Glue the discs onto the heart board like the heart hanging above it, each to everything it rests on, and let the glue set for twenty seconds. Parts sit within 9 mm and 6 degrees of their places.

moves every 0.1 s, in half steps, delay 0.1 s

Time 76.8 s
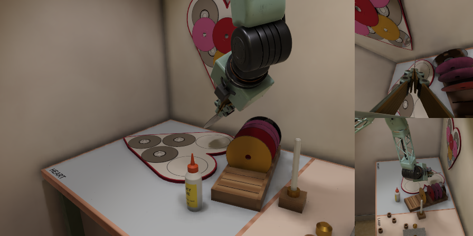C519 R530565451492561579552570451000e513399363

R487510524497536517500
R487510524497536514500
R488510525497536514500
R488510525497536514500
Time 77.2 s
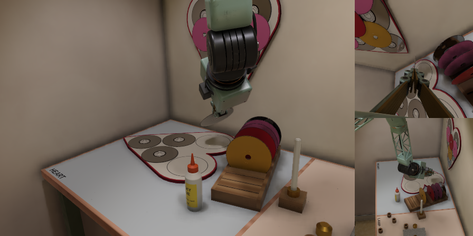C519 R527567456505562578529574439000e507399371

R487510524497536514500
R485510525497536514500
R487510524497536517500
R488512525497536517500
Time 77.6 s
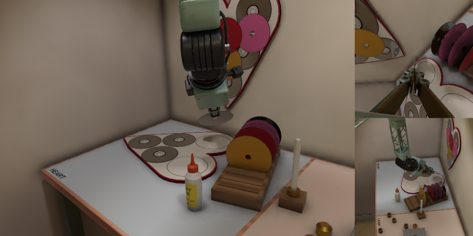C519 R524569461516565574504575434000e497399379

R490512524497536514500
R488512522497534514500
R490512518497530511500
R493510513497522508500
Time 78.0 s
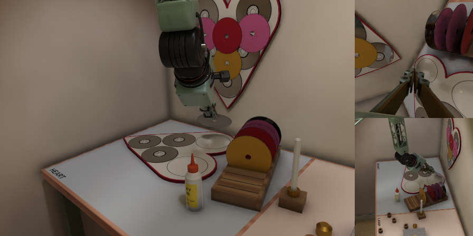C519 R522572465526569568479573435000e488399386

R497506506499512504500
hold
R500500500
hold
R500502500
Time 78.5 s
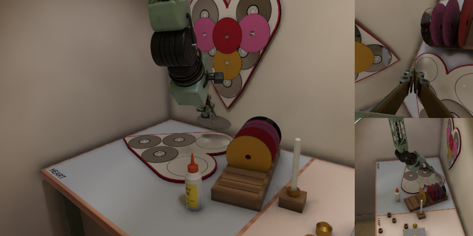C519 R522573467529570565472571436000e483399389

R500516500
R500530500
R501532501
R500522500500500500514
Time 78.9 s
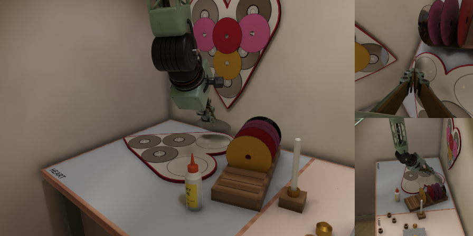C519 R522577467529570565472571436000e484401391

R500510500
hold
hold
R500502497
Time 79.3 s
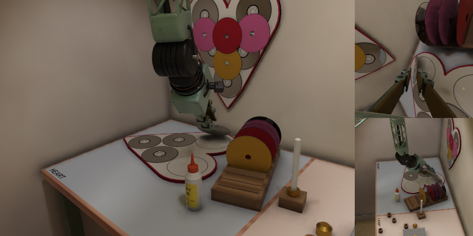C519 R522579467529570565472571436020e485404392

R495518486
R489538474
R488550473
R489554477
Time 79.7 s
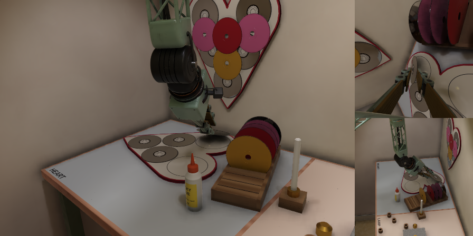C519 R520584463529570565472571436020e486407394

R493546484
R495536489
R495520489
R493508484
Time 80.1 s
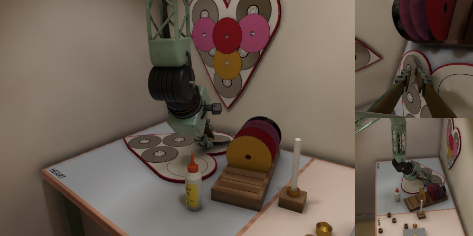C519 R519593460529570565472571436020e490415398

R492498480
R492494480
R496490493
R504488510
